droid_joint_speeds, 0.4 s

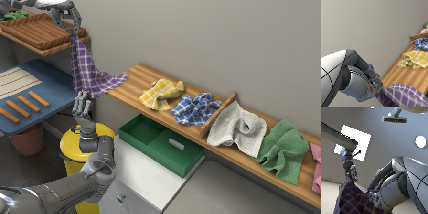R joints 55 -4 -70 38 -123 -109 153, 570 166 1073, 59 29 75, -68 -32 66, 0, tips 18 47 131, 25 60 134, 6 57 133, -11 43 67. L joints 65 71 -20 132 72 -84 50, 582 222 1301, 31 -13 -94, -87 36 -34, 0, tips 18 -48 133, 26 -55 134, 6 -55 134, -11 -46 61. Torso joints 725. Base. Camera 137 -571 1637, 62 51 -60, 67 -74 7

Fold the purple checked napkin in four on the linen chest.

[-0.01, 0.00, 0.00, -0.01, 0.00, -0.01, 0.01, 1.00, -0.002, -0.015, 0.008, 0.000, 0.004, 0.002, 0.000, 0.006, 0.004, 0.000, 0.003, -0.010, 0.00, 0.00, 0.00, 0.00, 0.00, 0.00, 0.00, 1.00, 0.000, 0.000, 0.000, 0.000, 0.000, 0.000, 0.000, 0.000, 0.000, 0.000, 0.000, 0.000, 0.000, 0.000, 0.000, 0.000]
